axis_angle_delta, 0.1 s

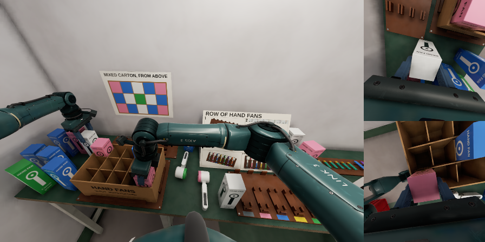R 349 166 160, 0 21 -98, 100 1 1, 55. L 534 537 144, 0 0 -100, -100 1 0, 55. Base. Head 5 36. Camera 117 8 577, 80 7 -59, 9 -100 0

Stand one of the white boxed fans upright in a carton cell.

right position: 0.0 0.0 -0.7; gripper: 5.2
left gripper: 5.2
base: 0.0 0.0 0.0
